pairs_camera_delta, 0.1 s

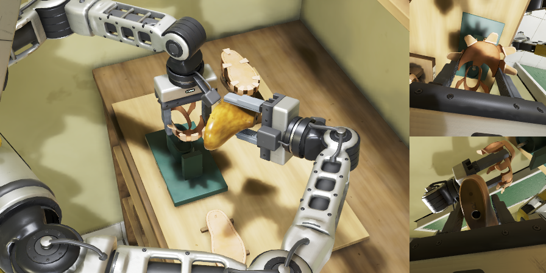R 49 -41 1055, -82 -30 48, 1 84 54, 52. L -36 -28 1176, 0 69 73, -93 26 -25, 69. Base. Camera 1004, 0 -68 -73

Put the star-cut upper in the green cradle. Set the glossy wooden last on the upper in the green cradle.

R: position x=+0 y=+0 z=+0 rotation rx=+0.0 ry=+0.0 rz=+0.0 grip=-10 | L: position x=+0 y=+13 z=+14 rotation rx=+0.0 ry=-0.1 rz=-0.1 grip=-4
